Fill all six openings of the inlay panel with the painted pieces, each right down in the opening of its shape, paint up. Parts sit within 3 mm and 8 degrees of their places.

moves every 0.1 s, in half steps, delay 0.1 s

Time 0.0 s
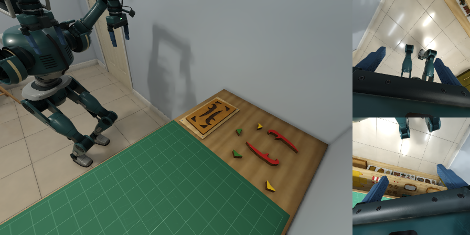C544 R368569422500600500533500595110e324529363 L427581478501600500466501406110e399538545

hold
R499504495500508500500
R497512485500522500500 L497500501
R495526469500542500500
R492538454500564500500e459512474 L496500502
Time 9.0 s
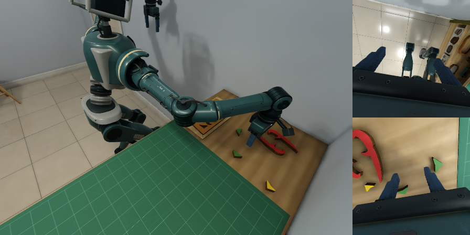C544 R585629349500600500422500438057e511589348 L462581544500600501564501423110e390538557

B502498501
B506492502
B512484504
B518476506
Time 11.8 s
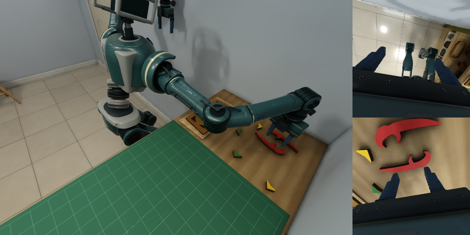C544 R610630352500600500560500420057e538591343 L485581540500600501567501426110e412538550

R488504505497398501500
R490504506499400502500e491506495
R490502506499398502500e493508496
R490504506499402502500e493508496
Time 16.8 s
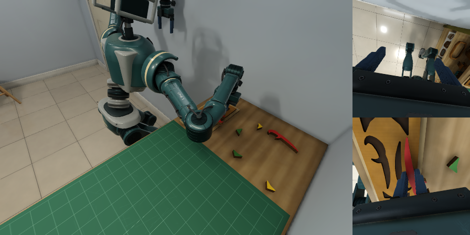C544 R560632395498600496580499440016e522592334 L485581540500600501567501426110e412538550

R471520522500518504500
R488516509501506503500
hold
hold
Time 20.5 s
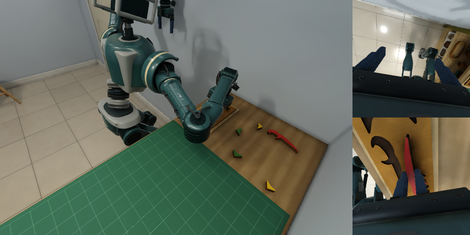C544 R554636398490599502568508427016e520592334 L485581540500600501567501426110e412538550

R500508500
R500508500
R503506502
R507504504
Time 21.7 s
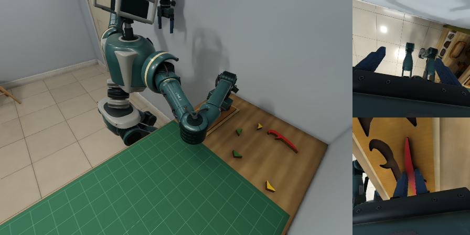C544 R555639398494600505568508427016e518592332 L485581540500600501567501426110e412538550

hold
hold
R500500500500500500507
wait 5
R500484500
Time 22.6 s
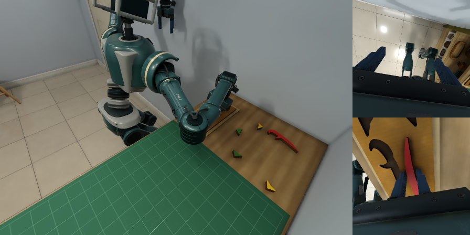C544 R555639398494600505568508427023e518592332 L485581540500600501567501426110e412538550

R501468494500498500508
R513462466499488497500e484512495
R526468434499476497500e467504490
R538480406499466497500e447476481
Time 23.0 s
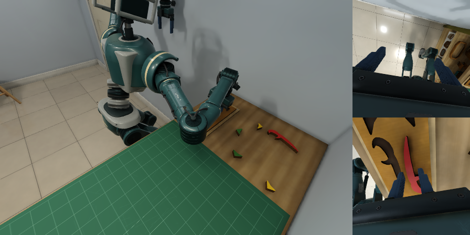C544 R556634395494600505571508430031e516593332 L485581540500600501567501426110e412538550

R544492389499460495500e443470483
R545498383499456495500e451478488
R548500382499456495500e466478492
R546502381498456496500
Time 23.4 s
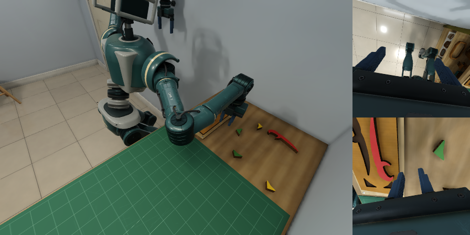C544 R563631377495600504585506447031e506589329 L485581540500600501567501426110e412538550

R546500381498456496500
R547500384498456496500
R546500381498456496500e511498502
R546500381498456496500e523502504
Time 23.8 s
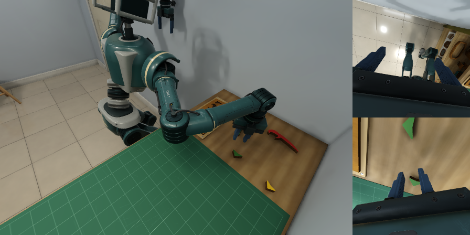C544 R573631349497600503598504480031e503586328 L485581540500600501567501426110e412538550

R548500382498456496500e531500506
R548500382495454497500e541496510
R546502385495456497500e550496513
R542508395497460498500
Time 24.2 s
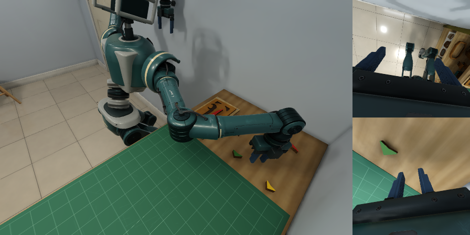C544 R583631324498600502599502512031e509585330 L485581540500600501567501426110e412538550

R538516411497466498500
R524526447497478498500
R512530479
R504520498497498498500
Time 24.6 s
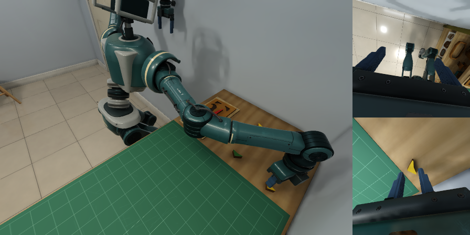C544 R589633307499600501594500533031e520585333 L485581540500600501567501426110e412538550

hold
hold
hold
R497512505500500500497
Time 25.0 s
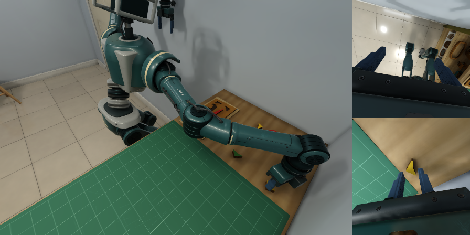C544 R590637306500600500594500535031e520585333 L485581540500600501567501426110e412538550

R493522508
R494526506
R496522502
R499514502
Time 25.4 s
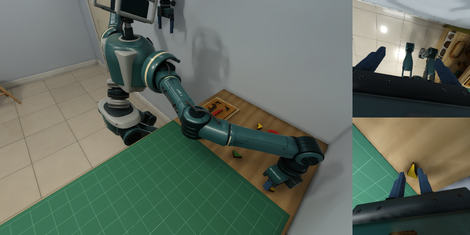C544 R589640307500600500594500535028e518586332 L485581540500600501567501426110e412538550

hold
hold
R500500500500498500497
hold
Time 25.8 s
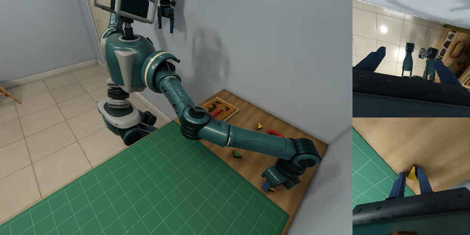C544 R589642307500600500594500535028e518586332 L485581540500600501567501426110e412538550

R500500500500500500497
R500500500500500500497
R500500500500500500497
R500500500500500500497
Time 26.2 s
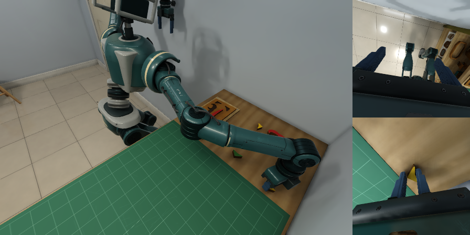C544 R589642307500600500593500536021e518586332 L485581540500600501567501426110e412538550

R500500500500500500497
R500500500500500500497
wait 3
R500500500500500500497
hold
hold
R500484500e503504499
R500468504500502500500
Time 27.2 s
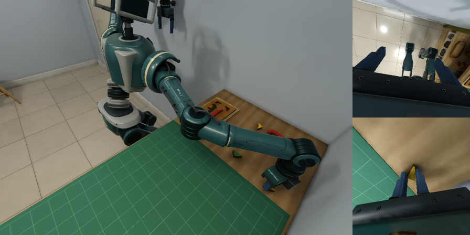C544 R589642307500600500593500536019e518586332 L485581540500600501567501426110e412538550

R497452526500512500500
R490450552502526501500
R484466583503542502500
R481486609503554502500e471504490
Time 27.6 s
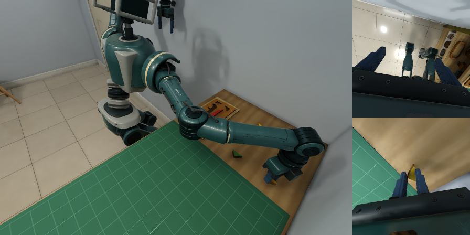C544 R588634312500600500596500527019e516585332 L485581540500600501567501426110e412538550

R476498620502560504500e476506493
R477500623502562504500e484506495
R474500624502562504500e492506498
R476502625502560504500
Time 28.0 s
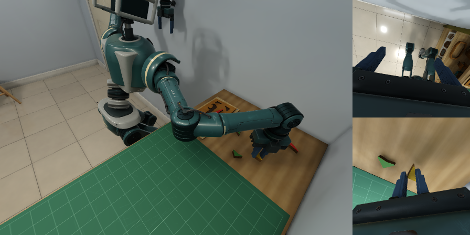C544 R583631336498600501599502487019e510586330 L485581540500600501567501426110e412538550

R476502620502560504500
R477502623502562504500
R477500623500562504500e532500509
R477502623500560504500e543504513
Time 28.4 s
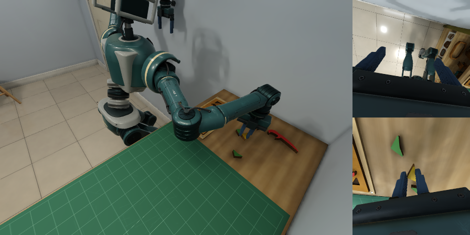C544 R579631358496600502587504450019e512585331 L485581540500600501567501426110e412538550

R477502623501560505500e552506518
R477500623501562505500
R476500620500562504500
R476500620499562506500
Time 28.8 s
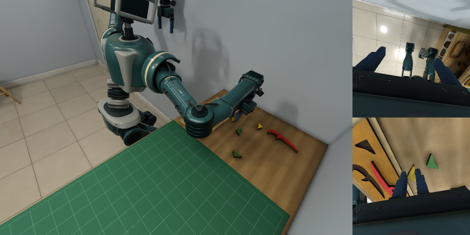C544 R574632387494600503553506415019e523586334 L485581540500600501567501426110e412538550

R476500620499562506500
R478500617499560506500
R478502610499556506500
R482506591499546506500
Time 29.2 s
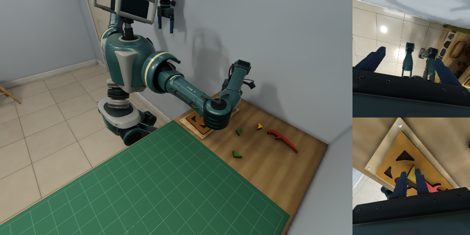C544 R569632412492600504512505401019e539586344 L485581540500600501567501426110e412538550

R487512557500530504500
R493518528501516503500
R497514510
R499506502500502500500
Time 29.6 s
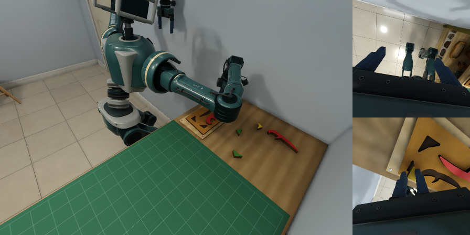C544 R566634426490599505488504401019e548587352 L485581540500600501567501426110e412538550

hold
hold
R500504500498498503500
R499510502494498506500
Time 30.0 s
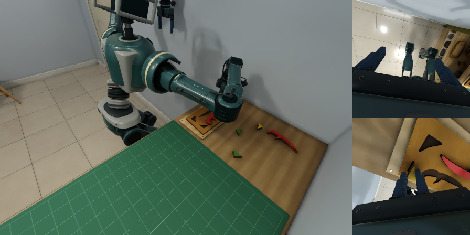C544 R566635426490599505488503401019e548587352 L485581540500600501567501426110e412538550

R499512502494498506500
R499510502
R500508500
R500506500
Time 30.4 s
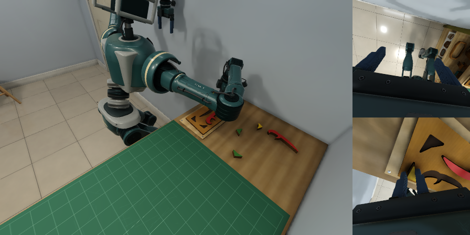C544 R566637426486599502489500401019e549587354 L485581540500600501567501426110e412538550

R502504497
R505504496
R504504498498500496500
R502506501495500493500
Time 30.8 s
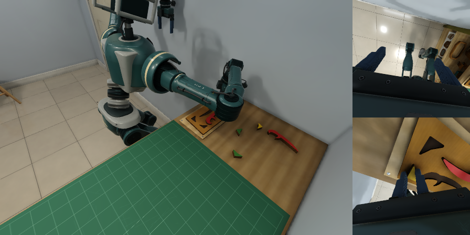C544 R566638426486599502489500401019e549587354 L485581540500600501567501426110e412538550

R500506500494500490500
R497506501493500489500
R497504501494500490500
hold
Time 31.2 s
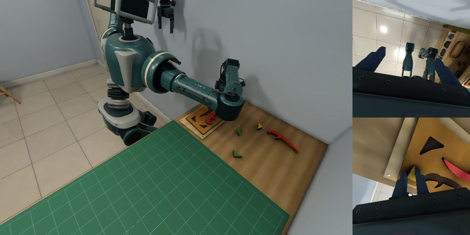C544 R566639426494600497489496401019e550588355 L485581540500600501567501426110e412538550

R498502499498500499500
hold
hold
R500502500500500500507
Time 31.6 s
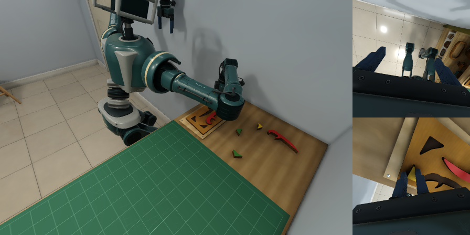C544 R566639426496600496489495401019e550588356 L485581540500600501567501426110e412538550

hold
hold
hold
R500498500
R500482500
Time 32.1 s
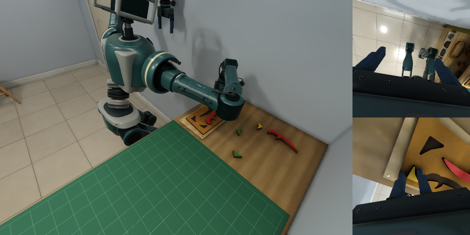C544 R566639426496600496489495401026e550588355 L485581540500600501567501426110e412538550

R506466494502496501500
R530462471502472501503
R558470444502446501500
R579482423503426499500
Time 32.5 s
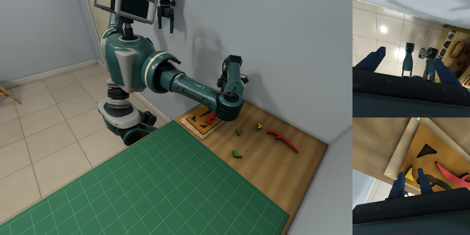C544 R570633422496600496502496400029e549587354 L485581540500600501567501426110e412538550

R588494417503416499500
R593500411503410499500
R594502409502410501500
R596500406503408499500
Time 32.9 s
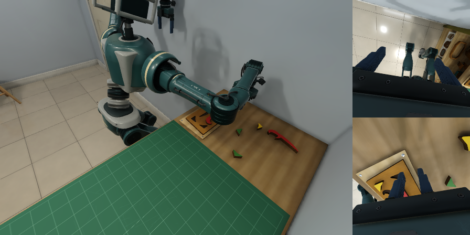C544 R589631404497600497558500419029e544586348 L485581540500600501567501426110e412538550

R595500407501408498500
R594500409501408498500
R592500413501410498500
R592500413501412498500
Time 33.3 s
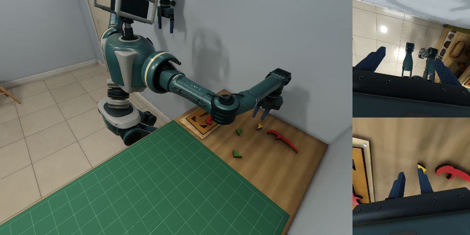C544 R606631387497600498593502463029e544586349 L485581540500600501567501426110e412538550

R591500414499414497500
R585504422498422499500e543500550 Le500500500
R574508432498430499500
R559510446499444497500
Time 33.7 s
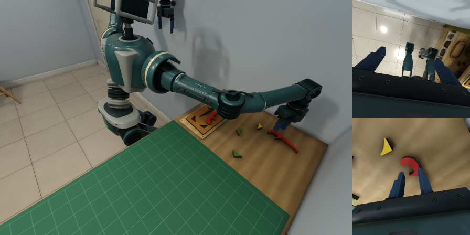C544 R625632368498600500596502528029e551587357 L485581540500600501567501426110e412538550

R535526467499464497500
R516530488
R505520499
hold
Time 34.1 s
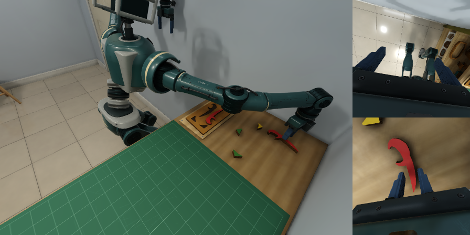C544 R631637362500600500588500548029e557587364 L485581540500600501567501426110e412538550

hold
hold
R499510502500498500497
R496520502
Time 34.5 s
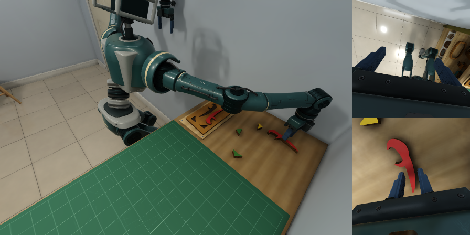C544 R632637362500600500588500548029e557587364 L485581540500600501567501426110e412538550

R496524502
R498520499
R500514500
hold
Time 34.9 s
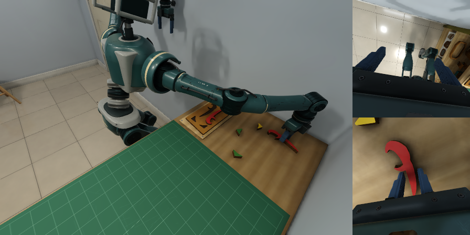C544 R631642362500600500588500548029e556588363 L485581540500600501567501426110e412538550

R500500500500500500497
hold
R500500500500500500497
hold
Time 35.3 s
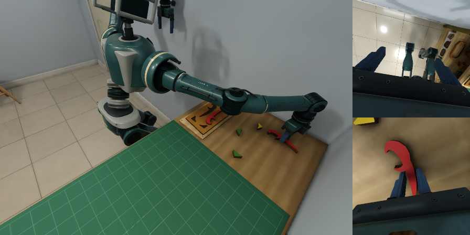C544 R631642362500600500588500548021e556589363 L485581540500600501567501426110e412538550

R500500500500500500497
hold
R500500500500500500497
hold
R500500500500500500497
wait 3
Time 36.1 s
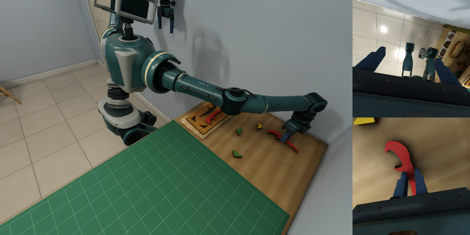C544 R631642362500600500588500548016e556589363 L485581540500600501567501426110e412538550

hold
R500486500
R500472500
R500454500
R502444501
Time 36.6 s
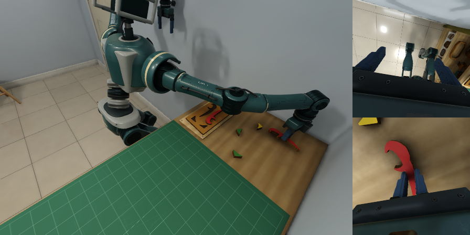C544 R631638362500600500588500548016e556588363 L485581540500600501567501426110e412538550

R502448501
R500464500
R500482500
R500492500
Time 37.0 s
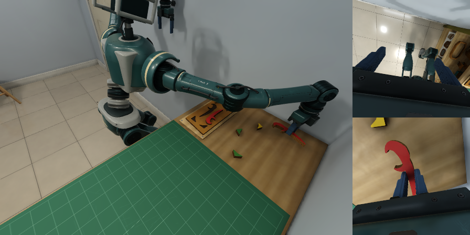C544 R631629362500600500588500548016e557585365 L485581540500600501567501426110e412538550

hold
hold
R500502500 B499501500
B497505500
B492512501
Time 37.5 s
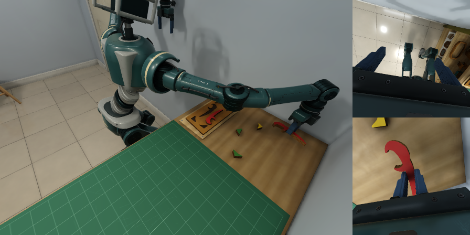C544 R631628362500600500588500548016e557585365 L485581540500600501567501426110e412538550

B487520502
B482526502
B480530502
B479532502
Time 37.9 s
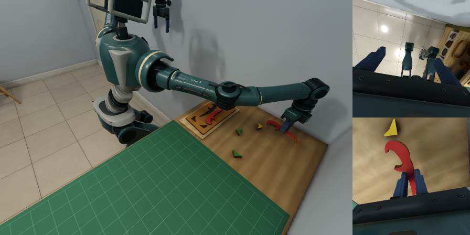C544 R625629365500600500587500549016e549585368 L478581542500600501567501426110e403538552

B481530502
B484524502
B489517502
B494509501
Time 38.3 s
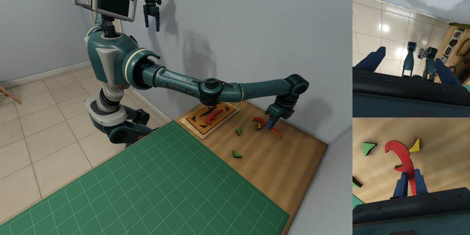C544 R609628370500600500587500549016e535585372 L460581546500600501568500427110e388538556

hold
hold
hold
hold
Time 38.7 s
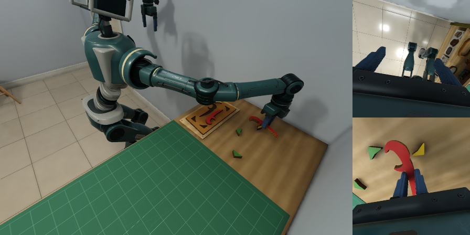C544 R606628371500600500587500549016e533585373 L458581547500600501568500427110e385538556

hold
hold
R486500508500510500500
R469500521500522500500
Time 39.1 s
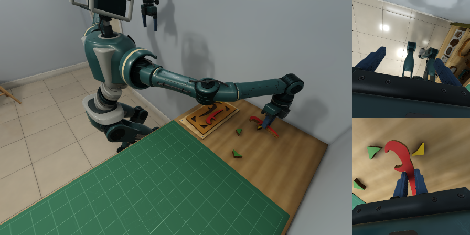C544 R607629371500600500587500549016e533585373 L458581547500600501568501427110e385538556

R446500533501536498500
R429500547504548498500
R410500556505560499500
R397500565504570500500
